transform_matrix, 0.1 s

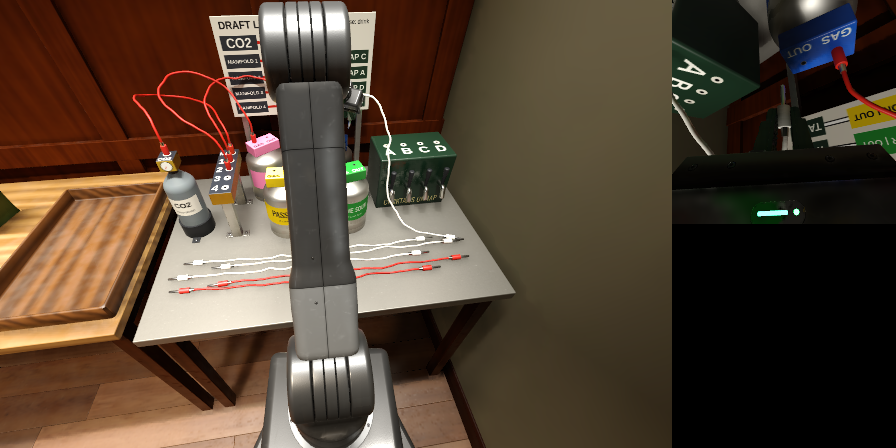R 773 -82 307, 60 -28 -75, 46 89 4, 15. Base. Head -2 45. Camera -87 -3 697, 71 -3 -71, -4 -100 0
matrix: -0.654 0.461 0.599 0.773 0.369 0.887 -0.279 -0.082 -0.660 0.038 -0.750 0.307; gripper: 0.015
base: 0.000 0.000 0.000
head: -0.043 0.786

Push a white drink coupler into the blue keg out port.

matrix: -0.644 0.413 0.643 0.794 0.291 0.911 -0.293 -0.058 -0.707 -0.001 -0.707 0.289; gripper: 0.000
